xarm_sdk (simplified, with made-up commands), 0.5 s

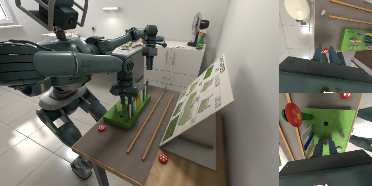R 410 -41 49, 0 1 -100, -96 -27 0, 19. L 397 262 132, 11 -25 -96, -13 -96 24, 24. Base. Camera 671 -448 432, -37 76 -54, 90 44 0
right.set_servo_cartesian([409.5, -41.3, 49.2, -179.8, 0.3, -74.4])
right.set_gripper_position(146)
left.set_servo_cartesian([396.6, 261.6, 131.7, 166.0, -8.1, -5.8])
left.set_gripper_position(182)
base.move(0.0, 0.0, 0.0)

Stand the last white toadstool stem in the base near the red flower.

right.set_servo_cartesian([407.6, -70.9, 85.6, -177.9, 1.9, -62.7])
right.set_gripper_position(173)
left.set_servo_cartesian([476.2, 257.6, 100.7, 174.5, -13.1, -11.0])
